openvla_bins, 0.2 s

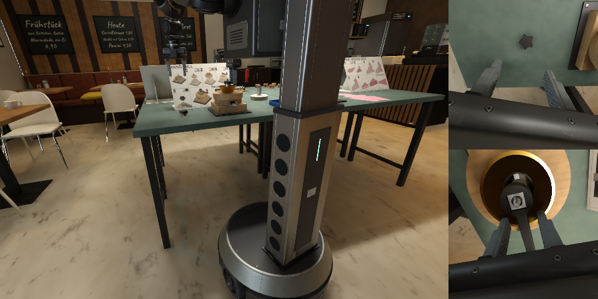R 51 -387 1150, 4 92 40, -30 -37 88, 42. L -245 -396 1059, 4 92 40, 100 -5 2, 64. Base. Camera 1049, -4 -92 -40

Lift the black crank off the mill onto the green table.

128 128 128 128 128 128 4 128 128 128 128 128 128 148 128 128 128
